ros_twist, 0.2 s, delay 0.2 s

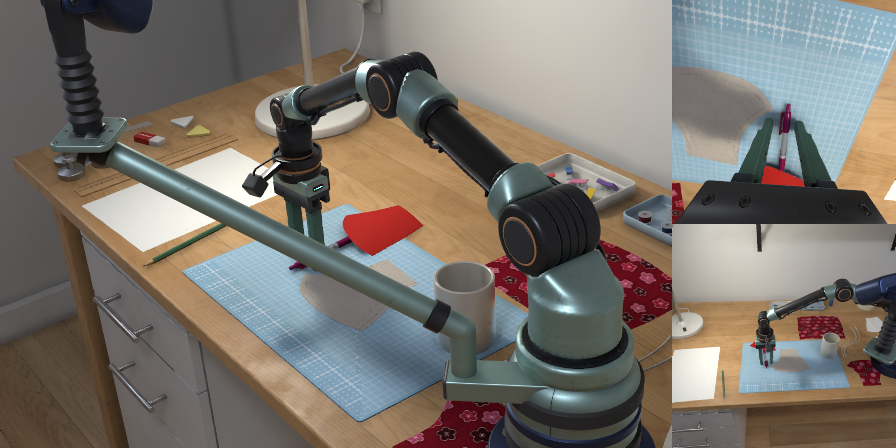R 421 374 734, -1 -1 -100, 65 76 -1, 32. Camera -932 16 1578, 85 20 -49, 18 -98 -8

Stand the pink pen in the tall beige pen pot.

twist: {linear: {x: -0.019, y: 0.014, z: 0.004}, angular: {x: 0.00, y: 0.00, z: 0.00}}
gripper: {position: 0.000}
